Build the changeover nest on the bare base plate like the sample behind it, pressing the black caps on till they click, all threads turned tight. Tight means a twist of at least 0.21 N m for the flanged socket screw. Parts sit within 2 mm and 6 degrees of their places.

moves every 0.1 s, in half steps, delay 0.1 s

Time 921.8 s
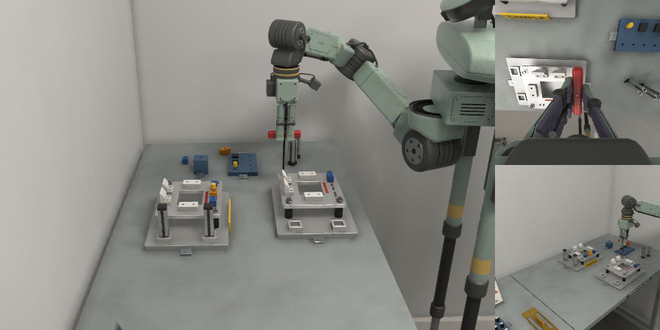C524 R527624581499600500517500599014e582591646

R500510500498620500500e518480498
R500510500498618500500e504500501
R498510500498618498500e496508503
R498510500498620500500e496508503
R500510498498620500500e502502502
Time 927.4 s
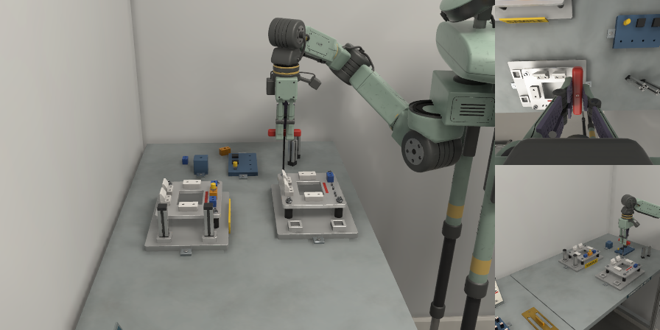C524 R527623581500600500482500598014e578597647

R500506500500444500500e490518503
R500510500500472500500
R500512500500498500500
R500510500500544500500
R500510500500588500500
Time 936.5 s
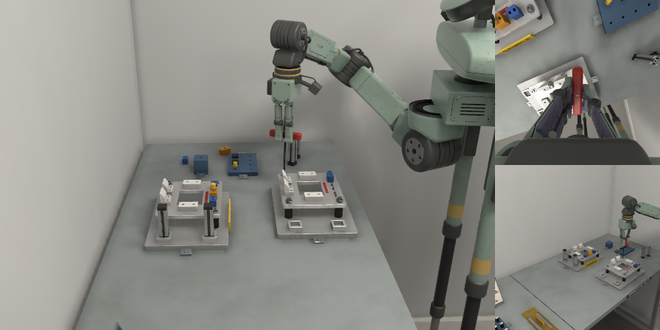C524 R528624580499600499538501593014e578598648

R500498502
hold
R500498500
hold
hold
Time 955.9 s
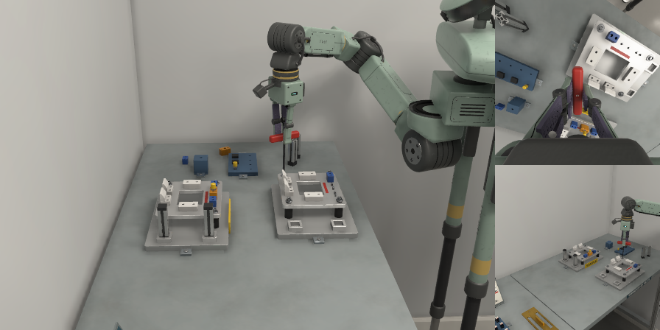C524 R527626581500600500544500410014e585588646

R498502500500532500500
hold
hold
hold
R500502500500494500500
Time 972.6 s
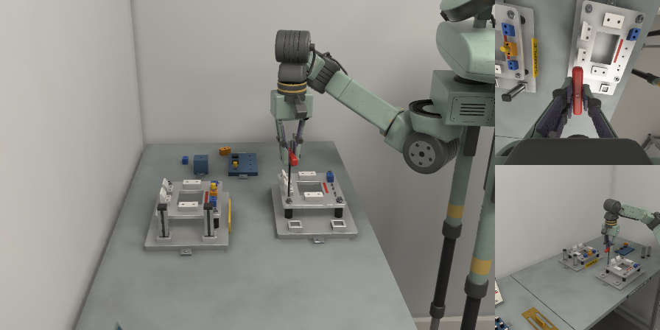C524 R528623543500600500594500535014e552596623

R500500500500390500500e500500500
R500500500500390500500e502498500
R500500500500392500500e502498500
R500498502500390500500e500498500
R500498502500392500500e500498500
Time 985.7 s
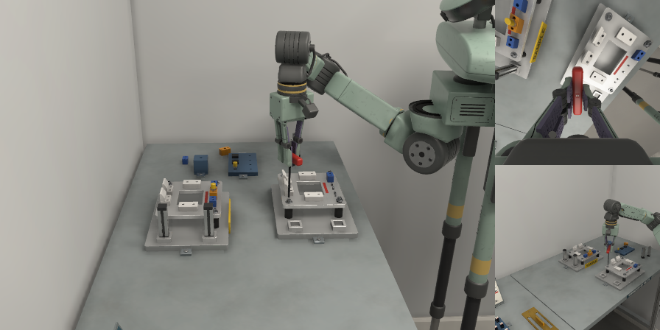C524 R528623543500600500577500564014e552596623

R500502500500392500500e502498500
R500500502500390500500e502500502
R500500502500392500500e502498500
R500498500500392500500e500498500
R500500500500392500500e496506499
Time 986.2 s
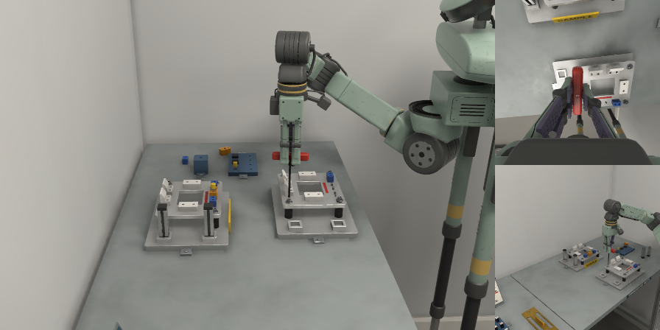C524 R528623543500600500491500600014e552596623

R500500500500394500500e500500500
R500504500500416500500e500502500
R500506500500446502500
R500512500500472502500
R500512500500498500500
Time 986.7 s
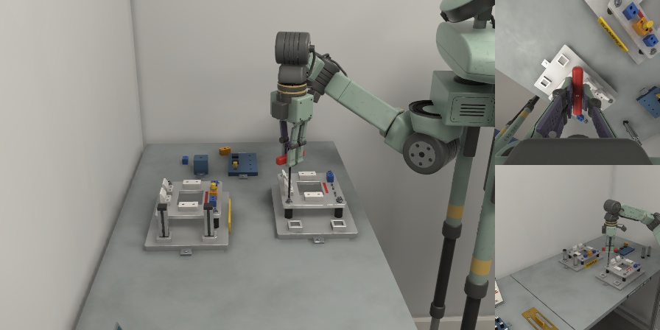C524 R528624543499600500428500569014e551598623

R500508500500544500500
R500504500500586500500
R500502500500610500500e527458506
R500502500500612500500
R500502500500612500500e522468501
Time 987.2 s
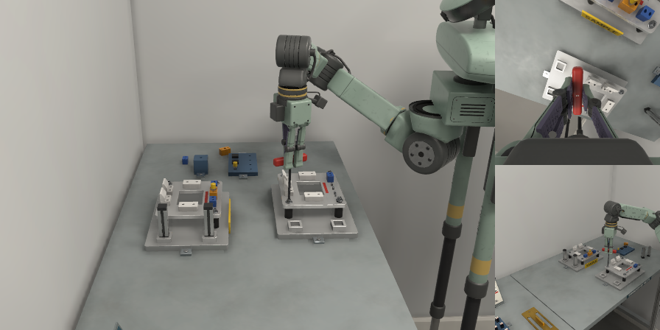C524 R528626543500600500477500597014e556591625

R500502500500614500500e514482500
R500502500500612500500e502496498
R500502500500614500500e494506499
R500502500500610500500e500500500
R498502500500612500500e504496499
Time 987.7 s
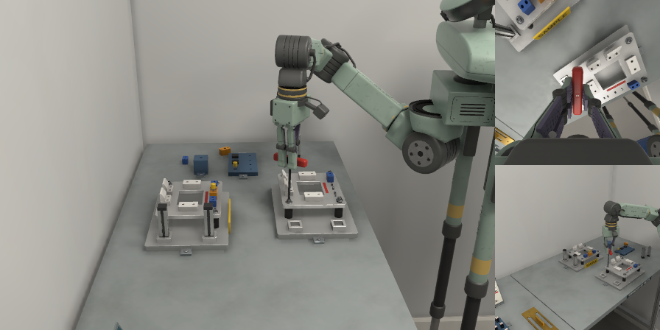C524 R528626543499600500570500571014e558589625

R498502500500612500500e498502500
R500502500500610500500e494508499
R500502500500612500500e502496500
R500502500500612500500e502496500
R500502500500612500500e498502500
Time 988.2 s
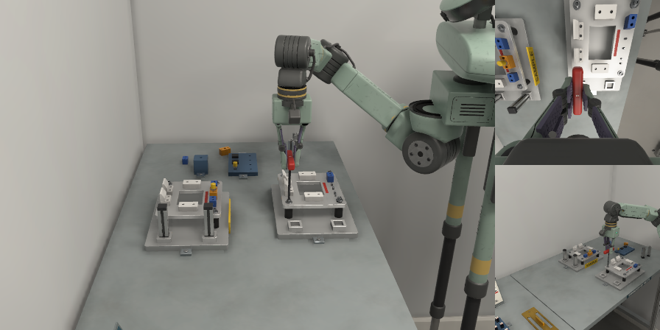C524 R528626543500600500598500480014e558588625

R500502500500610500500e498504498
R500502500500614500500e500502500
R500502500500612500500e496506501
R500502500500612500500e500498500
R498502500500612500500e502496500
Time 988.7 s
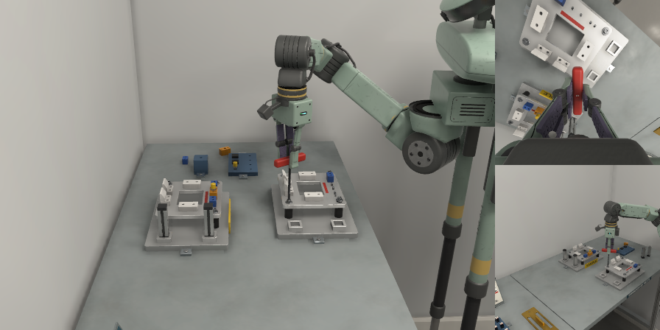C524 R528626543500600500537500407014e558589625

R500502500500612500500e498502500
R500502500500606500500e498504500
R500500500500570500500e498504500
hold
hold
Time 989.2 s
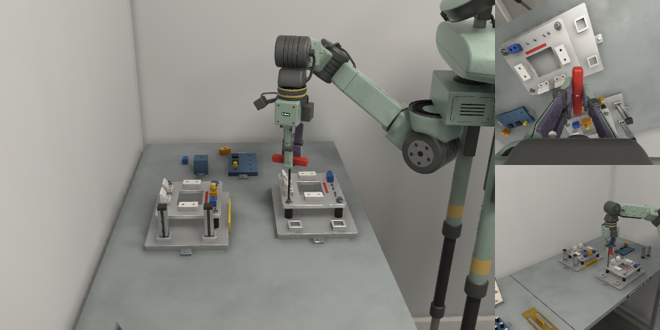C524 R528626543500600500460500408014e558589625

hold
R500500500500538500500e498502500
R500500500500570500500e502496500
R500500500500558500500
R500500500500526500500
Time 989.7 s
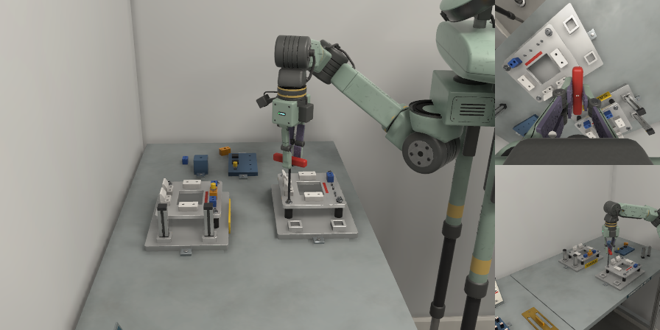C524 R528626543500600500435500424014e558589625

hold
hold
R500500500500494500500
R500500500500488500500
R500496500500488500500
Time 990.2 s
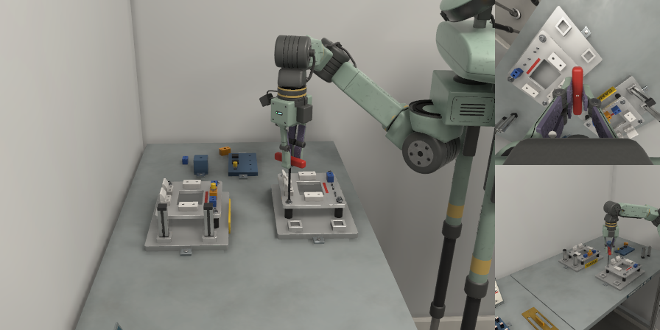C524 R528626543500600500434500425014e558589625

R500490500
R500484500
R500484500500492500500
R500490500500454500500
R500496500500414500500
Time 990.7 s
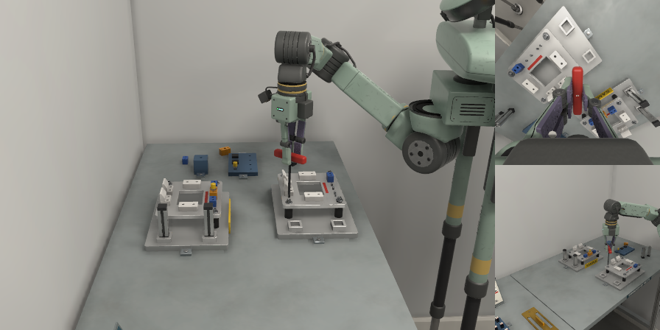C524 R528623543500600500440500420014e557589624

R500500500500392500500
R498500500502390500500e477530493
R500500500502388500500e492510497
R500500500500388500500e500500500
R500500500500388500500e502500502
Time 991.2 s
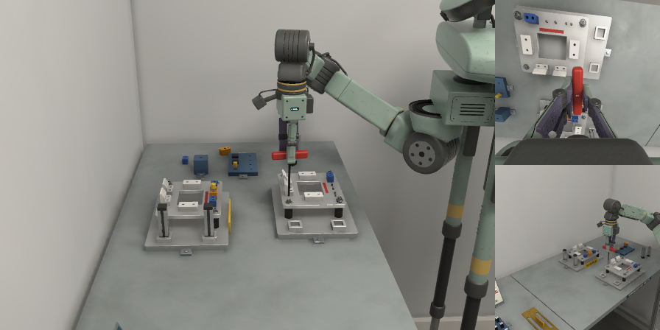C524 R528623543500600500530500405014e552596623

R500500500500386500500e500502502
R500500500500388500500e500500500
R500500500500388500500e500500502
R500500502500386500500e500500500
R500500500500386500500e500502500
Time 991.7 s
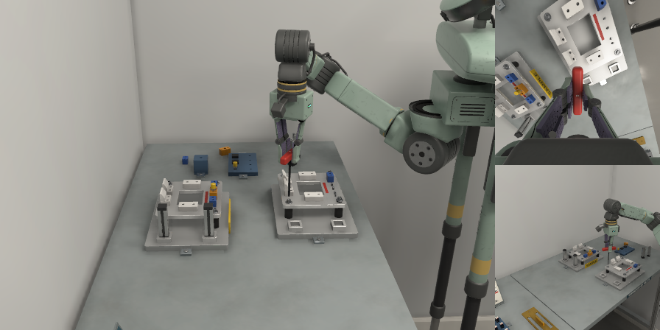C524 R528623543500600500596500473014e552596623

R500500500500386500500e500500500
R500500500500386500500e504494501
R500498500500386500500e500500500
R500500500500390500500e498502498
R500500500500386500500e502496500
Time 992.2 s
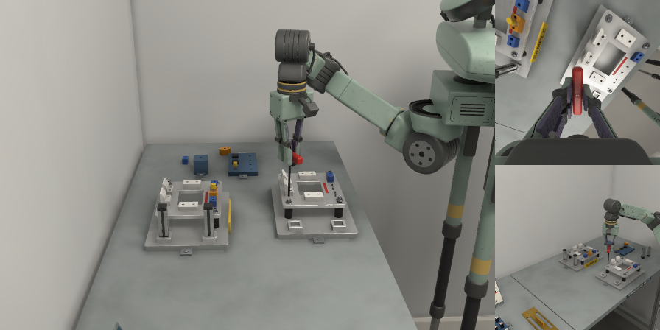C524 R528623543500600500574500567014e552596623

R502498500500394500500e498502498
R516486502500418500500e504494499
R532474500500444500500e514478502
R546472500500462502500e517476504
R555478501500464500500
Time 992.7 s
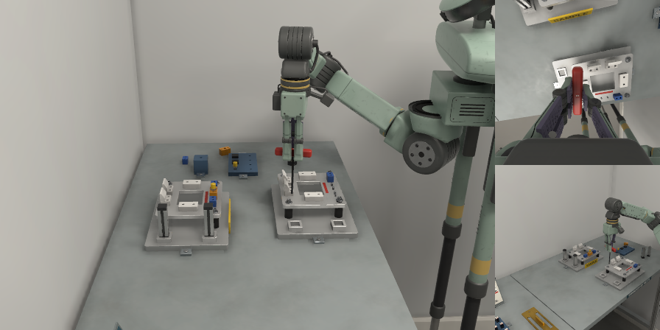C524 R532619543500600500511500599014e554593624

R555488501500464498500
R555496501502464498500
R557500501502462500500
R559504502500462500500e507500509
R555510501500464498500e518488514
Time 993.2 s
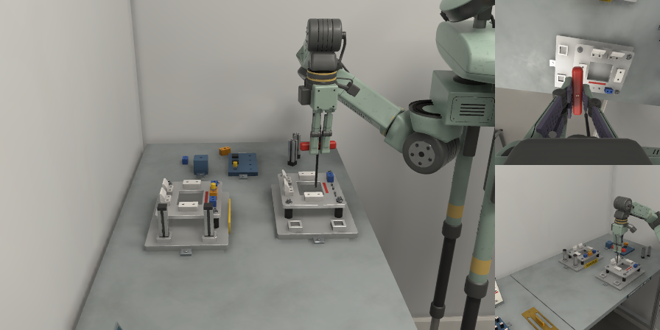C524 R547617543499600500478500598014e554595625

R549516502500466498500e511496511
R540522501500468498500
R532526500500472498500
R520518499
R508506499500494500500
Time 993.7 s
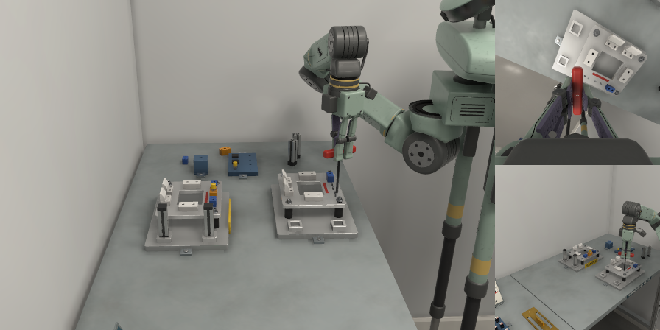C524 R558622544500600500452500588014e554597626

hold
hold
R500504502
R500506502
R500508500
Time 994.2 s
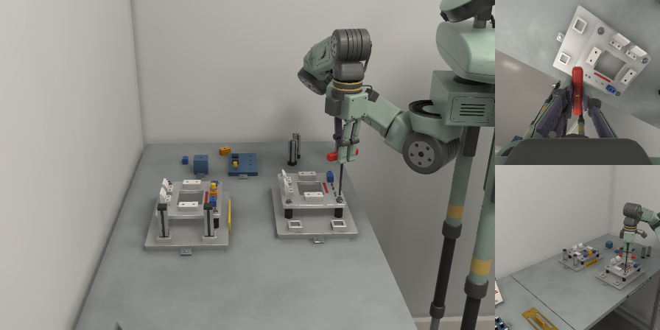C524 R558623544500600500451500587014e554598627

R500508500
R500508500
R500508500
hold
hold
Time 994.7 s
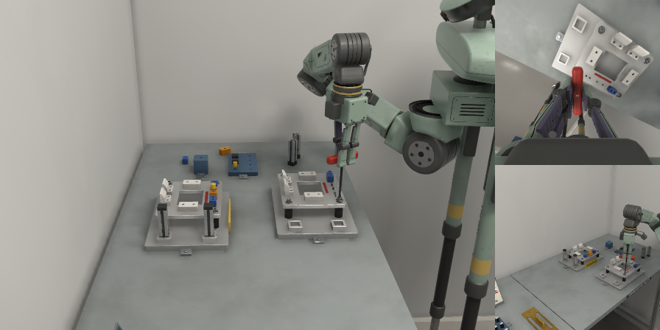C524 R558625544500600500451500587014e554599627

R500504500500542500500
R500504500500584500500e554444523
R500504500500608500500
R500504500500608500500e546454512
R500504500500610500500e517482504
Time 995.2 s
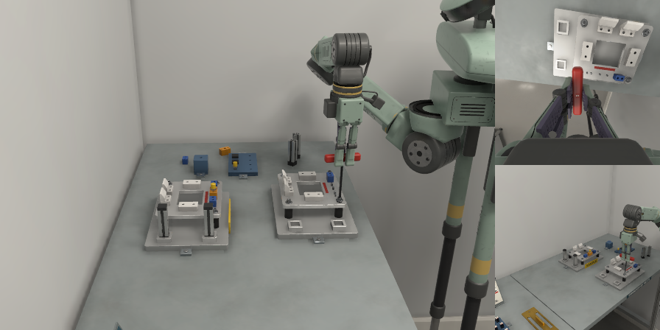C524 R558625544500600500505500600014e564588631

R500504500500608500500e504494499
R500504500500610500500e500500500
R500504500500608500500e498502498
R498504500500608500500e494506497
R498504500500608500500e502498500
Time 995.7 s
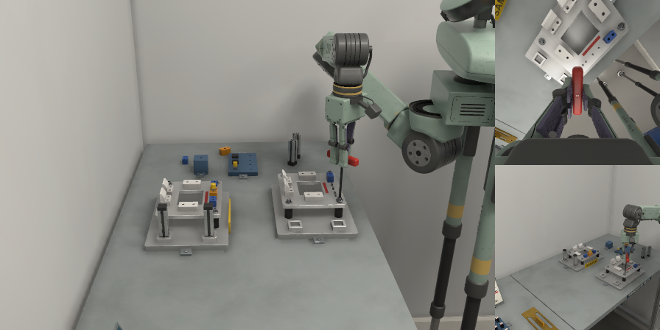C524 R558625544500600500585500553014e564588631

R500502500500610500500e504496499
R500502500500608500500e500500500
R500502500500610500500e500500498
R500502500500610500500e502498500
R500502500500608500500e500500500
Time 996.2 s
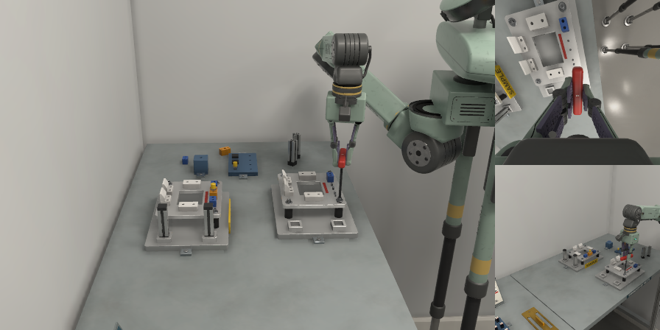C524 R558625544500600500592500462014e565587631

R500502500500610500500e496504499
R498502500500610500500e500500500
R500502500500608500500e500498500
R500502500500608500500e496502499
R500502500500606500500e502498500
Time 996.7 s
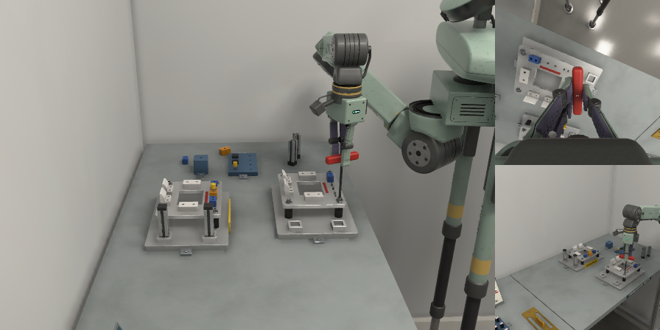C524 R558625544500600500521500402014e564587631

R498502500500608500500e504498501
R500502500500610500500e500500500
R500502500500610500500e502498500
R500502500500602500500e514486502
R500502500500566500500e512488502
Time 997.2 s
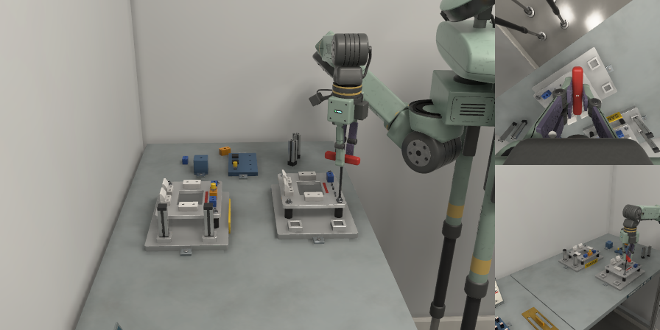C524 R558625544500600500433500426014e566586631

hold
R498502500500504500500
hold
hold
R500496500
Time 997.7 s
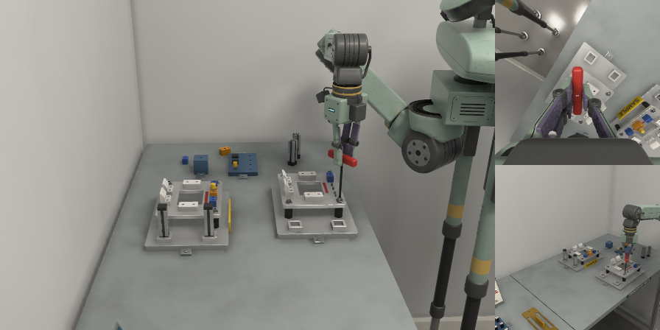C524 R558625544500600500419500442014e566586631

R500490500500496500500
R500488500500484500500
R500490500500464500500
R498496500500434500500
R500498500500408500500e439562480
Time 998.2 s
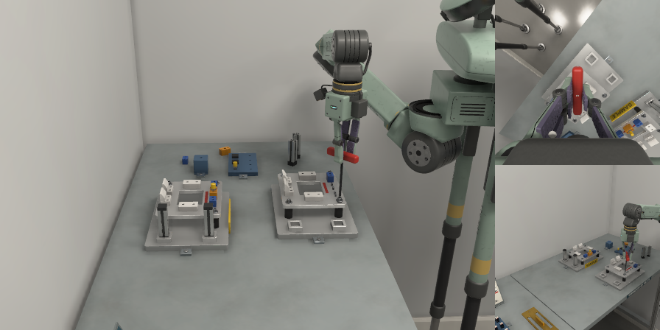C524 R558623544500600500436500423014e562589630

R500500500500394500500e447554479
R500500500502394500500e474524487
R500500500502392502500e489508493
R500500498500394502500e496504497
R500500498500392500500e500500502
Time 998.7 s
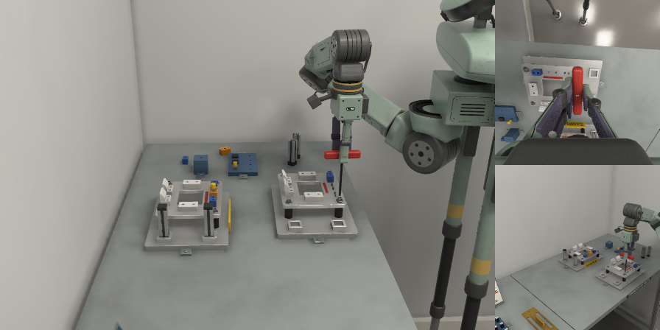C524 R558623544499600500525500403014e554597627

R500500500500390498500e506494503
R500500500500390500500e502498502
R500500500500390500500e498504500
R502500500500392500500e500500500
R502500500500392500500e502498502
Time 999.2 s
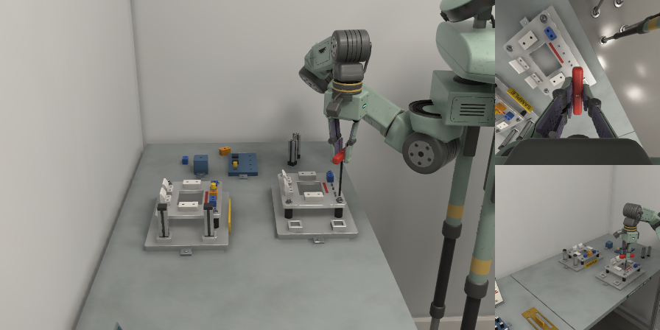C524 R558623544500600500594500465014e555597627

R500500500500390500500e498502500
R500500500500390500500e498502500
R500500500500392500500e504496501
R500498500500388500500e498502498
R500500500500390500500e496504497
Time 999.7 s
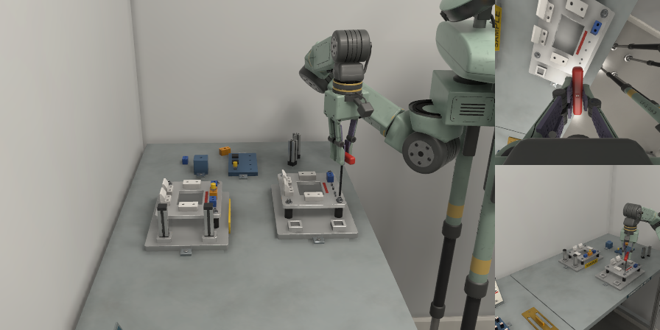C524 R558623544500600500581500558014e555597627

R500500500500392500500e500500498
R500500500502394500500e504494501
R500498500500390500500e502498500
R500500500500390500500e498502500
R500500502500392500500e500502500
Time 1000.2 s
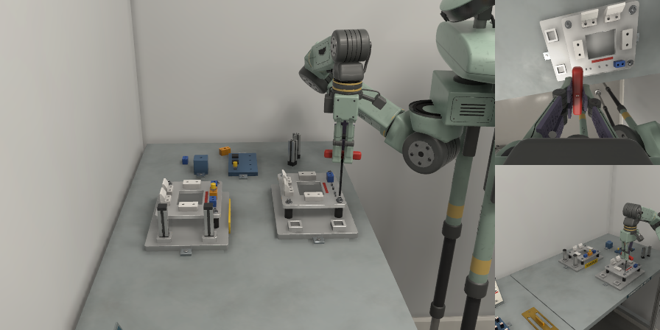C524 R558623544500600500498500600014e555597627

R500500502500392500500e504496501
R500500500500392500500e504496503
R500500500500390500500e500500500
R500500500500396500500e487514492
R500502500500416500500
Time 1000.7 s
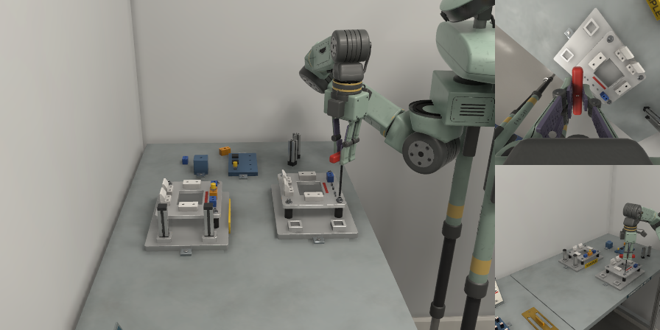C524 R558623544500600500417500556014e554598627

R500506500500446502500
R500506500500472502500
hold
hold
hold
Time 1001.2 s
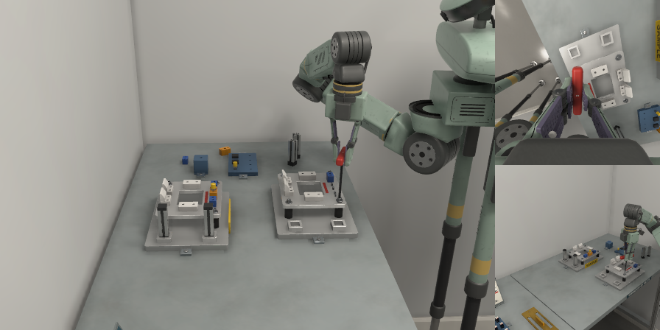C524 R558624544499600500406500534014e550602625

hold
R500502500
R500504500
R500508500
R500510500500506500500
R500508500500542500500e526470517
R500504500500582500500e550442528
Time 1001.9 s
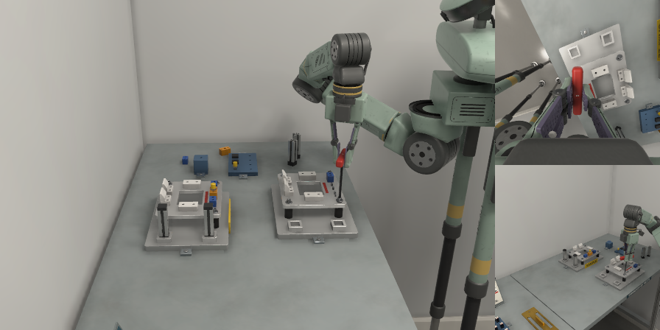C524 R558625544500600500407500538014e552601626

R500504500500606500500
R502504500500610500500
R500504500500610500500e548452514
R500504500500610500500e523480505
R500504500500614500500e504498499
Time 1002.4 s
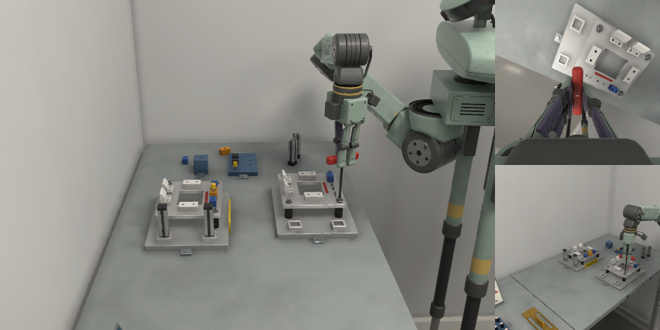C524 R558625544500600500474500597014e564588631

R500504500500610500500e502498500
R500504500500612500500e500498500
R500504500500612500500e498502500
R500504500500610500500e494506499
R500504500500610500500e504496499
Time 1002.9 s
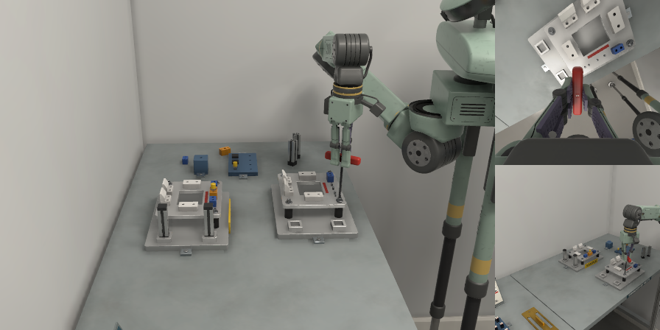C524 R558625544500600500566500575014e564588631

R500504500500612500500e504494501
R500504500500612500500e500500500
R500504500500612500500e494506499
R500504500500612500500e500502500
R500504500500612500500e504496501
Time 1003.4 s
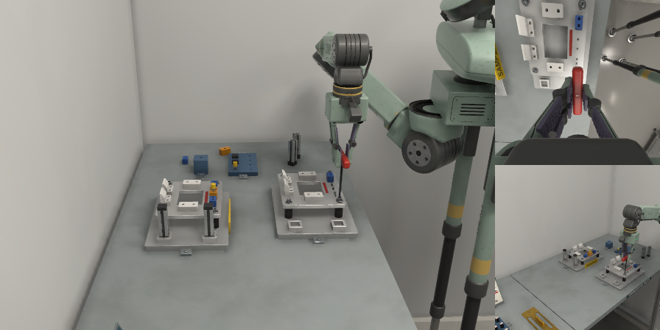C524 R558625544500600500599500488014e564587631

R500504500500614500500e502498502
R500504500500614500500e496504501
R500504500500612500500e494508501
R500502500500610500500e500500502
R500502500500612500500e500500502
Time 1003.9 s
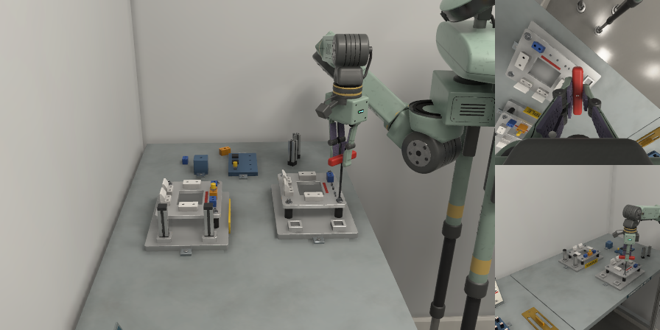C524 R558625544500600500546500411014e564587631

R500502500500612500500e498502502
R500502502500612500500e496506501
R500502502500610500500e504498503
R500502500500610500500e506496503
R500502500500608500500e508492501
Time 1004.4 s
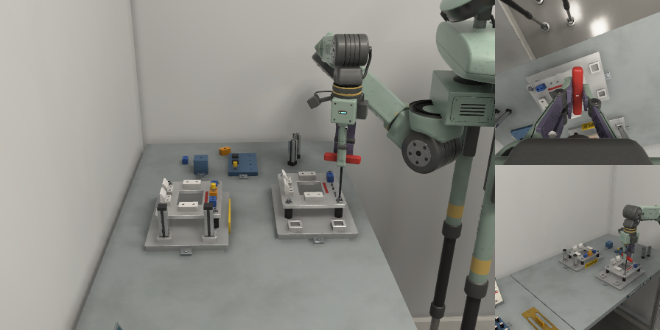C524 R558625544500600500451500413014e565587631

R500502500500602500500e527474505
R500502500500566500500
R500502500500530500500
hold
hold
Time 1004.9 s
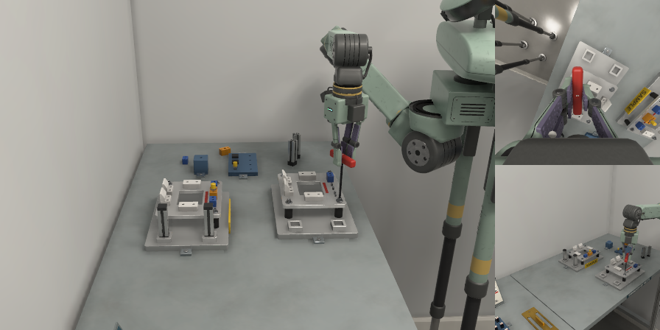C524 R558625544500600500410500455014e569583632

R500496500
R500492500500496500500
R500488500500482500500
R500490500500464500500
R500494500500434500500e452544490
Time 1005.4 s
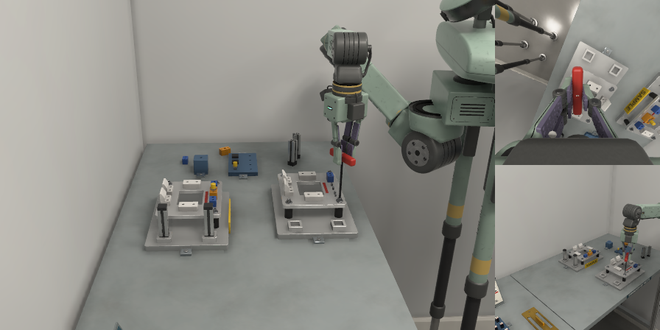C524 R558624544500600500414500448014e567584631

R500498500500408500500
R500500500500392500500
R500500500502392502500e455542480
R500500500502390502500e480516488
R500500500500390500500e494506497
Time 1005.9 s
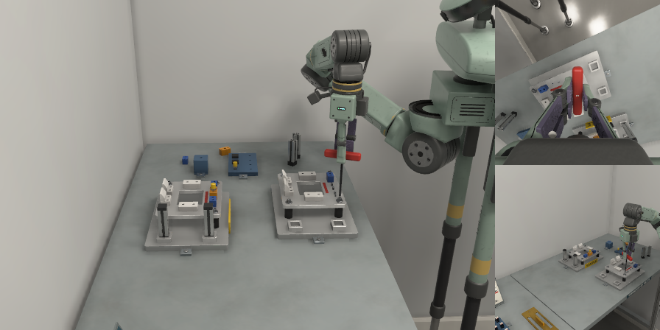C524 R558623544500600500481500402014e555596627

R500500500500392500500e498504500
R500500498500390500500e502498502
R500500498500392500500e506492501
R500500500500390500500e498502500
R500500500500390500500e496504499
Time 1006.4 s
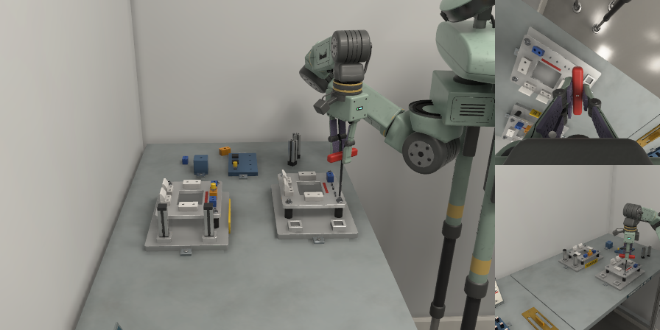C524 R558623544500600500570500428014e555596627

R500500500500392500500e500500500
R500500500500392500500e500500498
R500500500500392500500e498502498
R500500500500390500500e500500500
R500500500500390500500e504496501
